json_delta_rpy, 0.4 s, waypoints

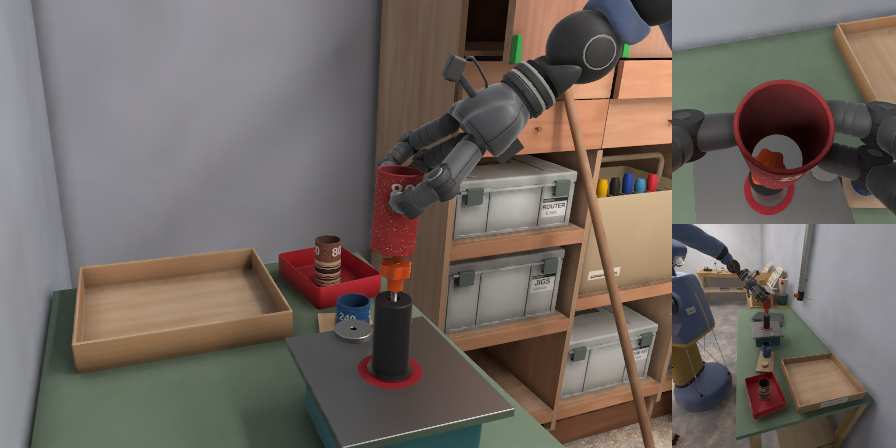R 710 -10 1136, 76 9 -64, 13 -99 0, 46, tips 0 -37 162, 15 31 160, -15 32 160. Camera 727 656 1338, 7 -94 -34, -100 -8 2

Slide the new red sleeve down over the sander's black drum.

{"arm": {"position": {"x": -2.6, "y": 11.7, "z": -2.1}, "rotation": {"roll": 0.2, "pitch": 0.3, "yaw": 3.2}, "grip": 0.20, "thumb": {"thumb_x": 0.0, "thumb_y": 9.6, "thumb_z": -3.7}, "index": {"index_x": 0.0, "index_y": -6.4, "index_z": -1.5}, "middle": {"middle_x": 0.0, "middle_y": -7.6, "middle_z": -2.1}}}
